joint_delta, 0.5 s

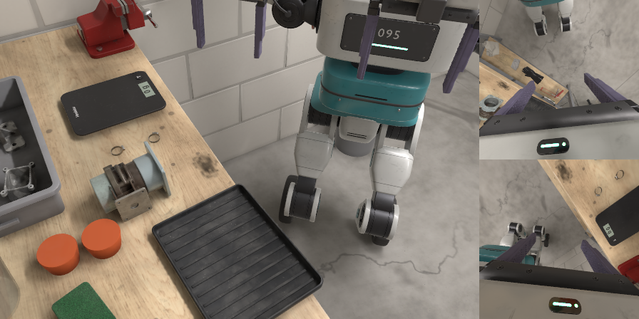R joints 6 133 23 108 -39 99 -150, 308 -329 166, 1 -1 -100, -2 -100 1, 118. L joints 149 -6 -131 46 -20 107 -140, 439 20 247, 0 0 -100, 0 100 0, 128. Torso joints 217. Camera 1087 -74 684, -65 -20 -73, -28 96 0

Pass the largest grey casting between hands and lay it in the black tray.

R304526602375344424625500
